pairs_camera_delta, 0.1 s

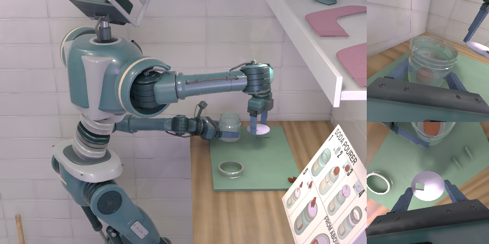R 270 17 1971, 0 90 43, 51 -37 77, 80. L 180 30 2094, 92 9 39, 33 40 -85, 84. Base. Camera 961, -1 -91 -42

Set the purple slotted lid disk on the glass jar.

R: position x=-21 y=-29 z=+13 rotation rx=-0.2 ry=-23.1 rz=-10.8 grip=-6 | L: position x=+0 y=+0 z=+0 rotation rx=+0.0 ry=+0.0 rz=+0.1 grip=-10 | base forward=+0 left=+0 turn_left=+0.0
